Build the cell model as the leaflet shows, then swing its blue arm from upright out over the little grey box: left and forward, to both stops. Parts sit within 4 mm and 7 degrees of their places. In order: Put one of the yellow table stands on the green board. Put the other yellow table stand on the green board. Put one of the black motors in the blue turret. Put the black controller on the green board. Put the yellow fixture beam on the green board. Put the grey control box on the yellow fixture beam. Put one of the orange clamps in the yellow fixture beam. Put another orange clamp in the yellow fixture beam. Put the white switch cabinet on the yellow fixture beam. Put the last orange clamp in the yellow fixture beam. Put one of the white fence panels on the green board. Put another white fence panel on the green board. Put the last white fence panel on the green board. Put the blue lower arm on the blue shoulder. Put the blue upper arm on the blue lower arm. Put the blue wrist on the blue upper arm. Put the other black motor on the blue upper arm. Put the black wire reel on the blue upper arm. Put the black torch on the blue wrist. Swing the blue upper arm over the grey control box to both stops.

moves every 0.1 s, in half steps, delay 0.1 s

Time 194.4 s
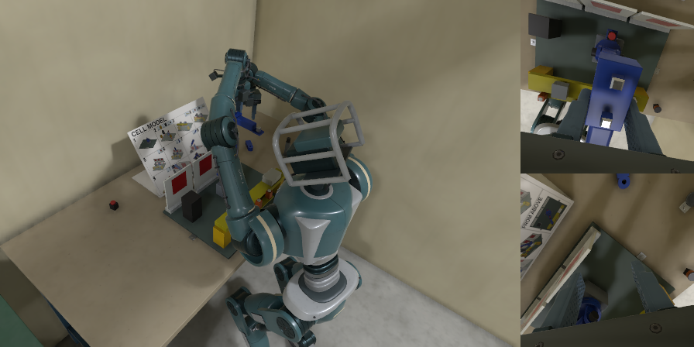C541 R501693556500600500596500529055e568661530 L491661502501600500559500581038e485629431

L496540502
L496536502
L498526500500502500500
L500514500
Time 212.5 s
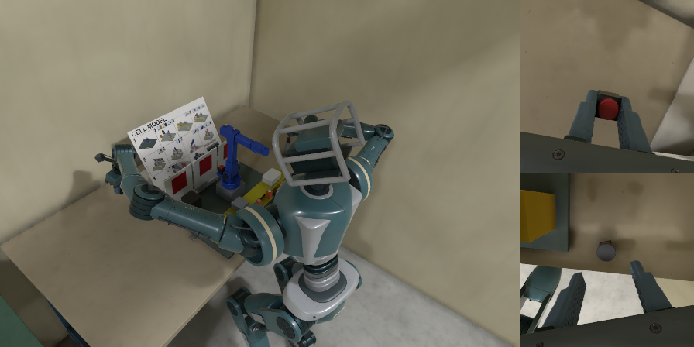C541 R568730528499600500528500596053e644685529 L385734476473596512543501590024e436674405

L581428526500504500500e512458492
L583430526500506500500e514458496
L585432526500506500500
L587434526500506500500
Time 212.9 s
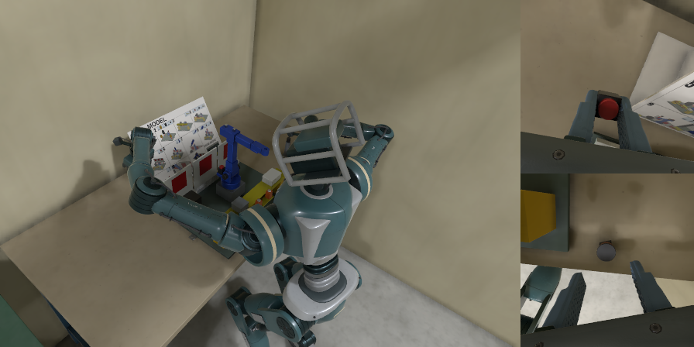C541 R568730528499600500528500596053e644685529 L402719482473595513546501589024e439664403

L587434528500506498500
L585432528500506498500
L585434526500506500500
L587434526500506500500
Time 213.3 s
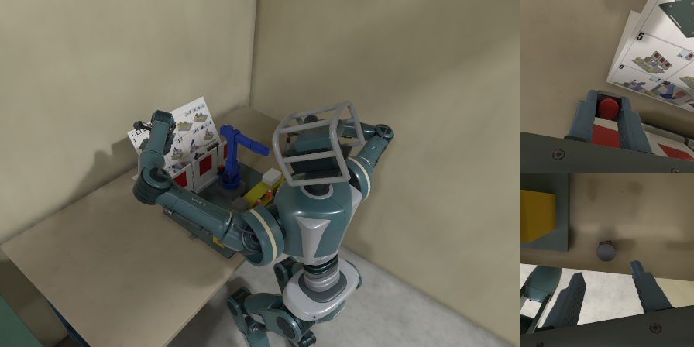C541 R568730528499600500528500596053e644685529 L420704488474595515549500587024e443656404

L585432526500506500500e533456525
L585432528
L585434526500504500500
L585434526500506500500
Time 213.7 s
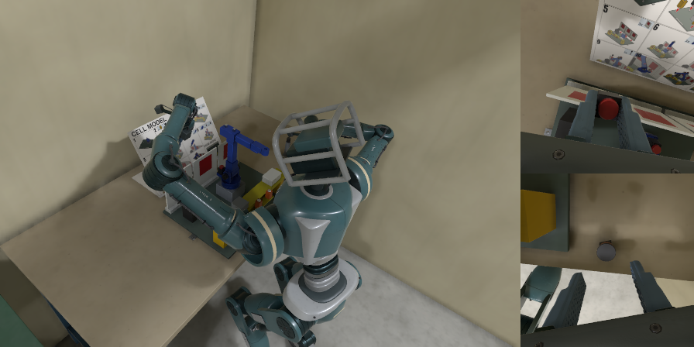C541 R568730528499600500528500596053e644685529 L439690494474595515552500585024e449647409

L585434526500506500500
L585432528500506500500
L585434528
L585434526500504500500
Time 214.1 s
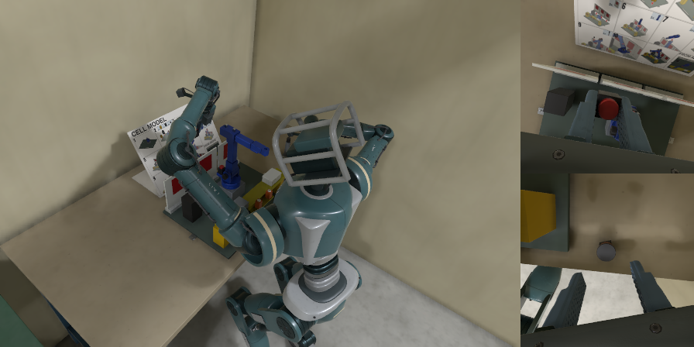C541 R568730528499600500528500596053e644685529 L457676499475595517556501583024e458640416

L585434526500504500500
L585436526500504502500
L581452526500504502500
L570474522
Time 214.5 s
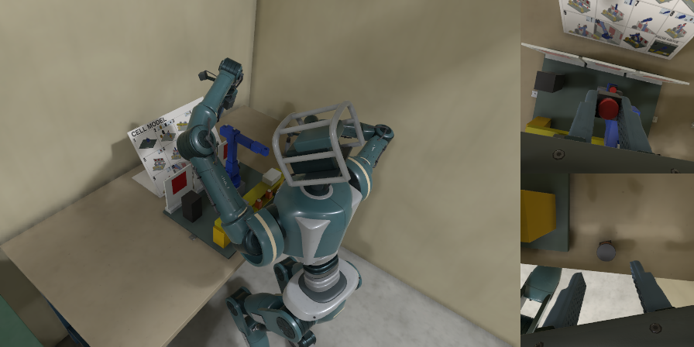C541 R568730528499600500528500596053e644685529 L475662505474595517558501581024e470634425

L546500515
L522522507e504496500
L506528502e492500494
Le492502494
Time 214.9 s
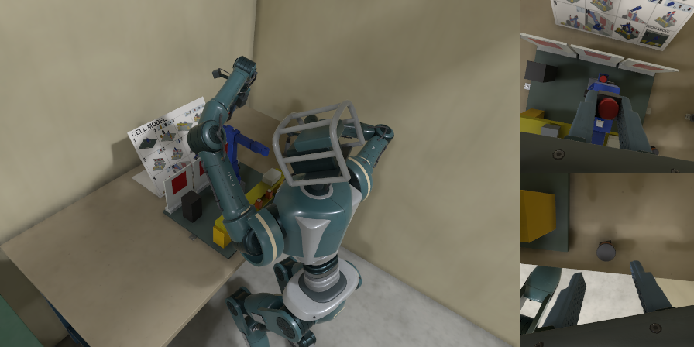C541 R568730528499600500528500596053e644685529 L483663508474595517559501581024e476632429

hold
L500500500
hold
L500504500
L500508502502500498500
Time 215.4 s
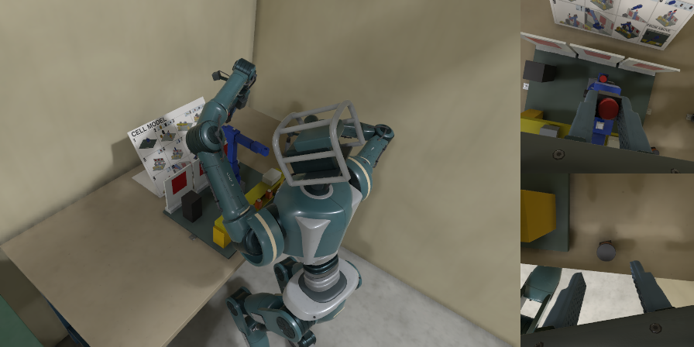C541 R568730528499600500528500596053e644685529 L483664508474595518559501581024e475632428

L498510502
L498512500502500498500
L500512500
L500510500
